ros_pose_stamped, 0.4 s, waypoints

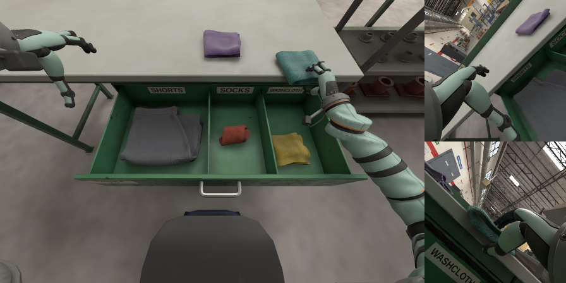R 639 -326 204, 81 8 -58, 57 6 82, 44, tips 12 12 104, 18 69 105, 3 69 105. L 490 266 336, 9 0 -100, -100 -2 -9, 81, tips 13 31 89, 18 -110 90, 3 -110 91. Base. Head 0 45. Camera 244 0 550, 42 0 -91, 0 -100 0
right_pose: {position: {x: 0.6390, y: -0.3257, z: 0.2037}, orientation: {x: 0.595, y: 0.660, z: 0.340, w: 0.309}}
right_gripper: {position: 0.0445}
right_thumb: {thumb_x: 0.0123, thumb_y: 0.0116, thumb_z: 0.1043}
right_index: {index_x: 0.0176, index_y: 0.0687, index_z: 0.1053}
right_middle: {middle_x: 0.0032, middle_y: 0.0687, middle_z: 0.1055}
left_pose: {position: {x: 0.4903, y: 0.2660, z: 0.3360}, orientation: {x: -0.713, y: 0.699, z: -0.033, w: 0.033}}
left_gripper: {position: 0.0806}
left_thumb: {thumb_x: 0.0129, thumb_y: 0.0309, thumb_z: 0.0890}
left_index: {index_x: 0.0180, index_y: -0.1098, index_z: 0.0899}
left_middle: {middle_x: 0.0035, middle_y: -0.1104, middle_z: 0.0907}
base: {forward: 0.0000, left: 0.0000, turn_left: 0.000}
head: {pan: -0.001, tilt: 0.785}

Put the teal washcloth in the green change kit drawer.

right_pose: {position: {x: 0.6427, y: -0.3256, z: 0.2084}, orientation: {x: 0.596, y: 0.660, z: 0.339, w: 0.308}}
right_gripper: {position: 0.0317}
right_thumb: {thumb_x: 0.0124, thumb_y: 0.0180, thumb_z: 0.1043}
right_index: {index_x: 0.0176, index_y: 0.0613, index_z: 0.1054}
right_middle: {middle_x: 0.0032, middle_y: 0.0612, middle_z: 0.1055}
left_pose: {position: {x: 0.4905, y: 0.2659, z: 0.3361}, orientation: {x: -0.713, y: 0.699, z: -0.033, w: 0.033}}
left_thumb: {thumb_x: 0.0124, thumb_y: 0.0317, thumb_z: 0.0886}
left_index: {index_x: 0.0179, index_y: -0.1099, index_z: 0.0898}
base: {forward: 0.0000, left: -0.0001, turn_left: 0.000}
